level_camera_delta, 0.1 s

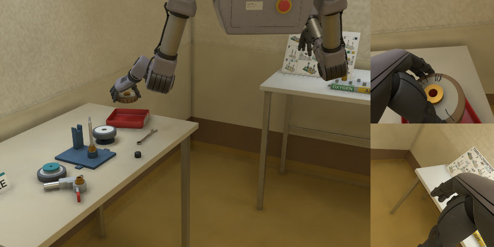R 548 412 1923, 0 100 0, -5 0 100, 96, tips 15 -12 123, 26 105 124, 5 106 125, -16 106 122, -40 102 103. L -270 605 1869, 6 88 46, 99 0 -12, 95, tips 15 10 124, 25 -100 125, 5 -100 125, -15 -94 122, -38 -92 108. Base. Camera 737, 0 37 93, 100 0 0

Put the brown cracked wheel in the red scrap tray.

R500500500 L500499500500500500485t501471504i500516502m500512500r499502500l500500500 B500500500
